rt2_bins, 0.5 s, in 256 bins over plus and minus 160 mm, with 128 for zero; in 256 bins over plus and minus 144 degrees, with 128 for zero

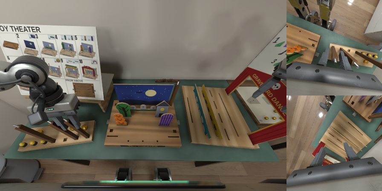R 289 -366 282, -1 1 -100, 71 71 0, 60. L 262 257 165, -24 -3 -97, -14 99 0, 32. Base. Head 0 52. Camera 115 0 527, 61 0 -79, 0 -100 0

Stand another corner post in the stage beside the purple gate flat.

0 128 128 128 128 128 128 115 128 128 128 128 128 128 255 128 128 128 128 128
